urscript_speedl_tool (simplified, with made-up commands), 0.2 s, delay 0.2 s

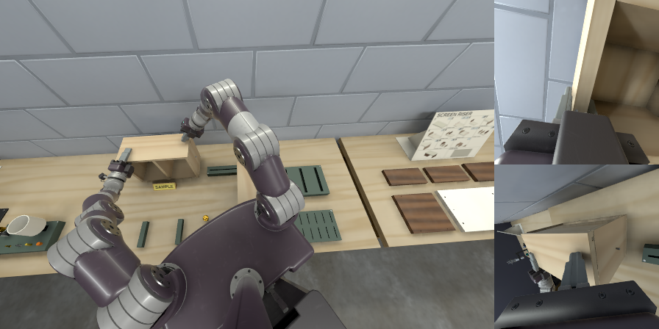R -320 656 531, -66 75 -4, 75 66 7, 0. L -583 678 463, 5 -1 100, -1 100 1, 19. Base. Head -34 60. Camera 1683, 0 87 50, 100 0 0

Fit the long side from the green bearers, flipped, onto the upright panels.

right: speedl(in_tool([0.000, 0.000, 0.000, 0.00, 0.00, 0.00]), a=5)
right: rq_move(255)
left: speedl(in_tool([0.001, 0.013, 0.000, 0.00, 0.00, 0.00]), a=5)
left: rq_move(254)
set_base([0.000, 0.000, 0.00])
set_head([0.00, 0.00])
